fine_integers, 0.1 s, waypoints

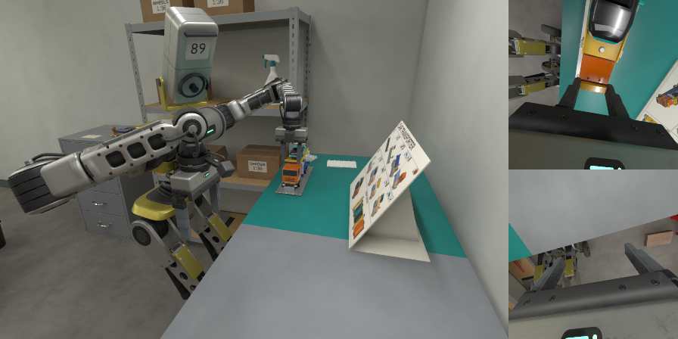R 302 -354 969, 0 0 -100, 0 -100 0, 110. L 353 181 927, -1 -3 -100, 100 6 -2, 45. Base. Camera 629 -810 1294, -37 85 -37, 92 38 -4
30178,-35399,96860,31410,20,3,11000,35284,18055,92709,21490,22796,-476,4531,0,0,0

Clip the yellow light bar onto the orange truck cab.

30212,-35367,96866,31407,20,1,11000,35343,18081,92074,21335,22803,-774,3502,0,-1,-2
